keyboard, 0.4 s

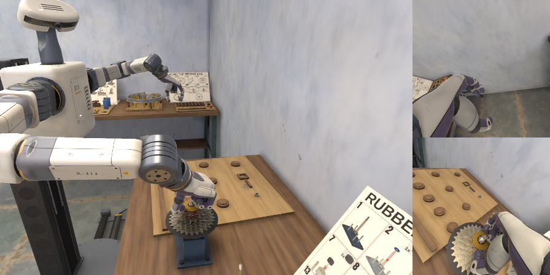R -36 389 511, -13 98 17, 81 0 59, 26, tips 16 19 107, 16 75 108, 6 43 74, -10 40 66, -21 40 58. L -171 289 1313, 1 100 -1, -81 1 -58, 55, tips 15 -12 124, 24 -82 125, 7 -82 125, -10 -40 66, -21 -39 59. Base. Camera 526, 0 36 93, 100 0 0

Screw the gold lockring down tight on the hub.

R> q45
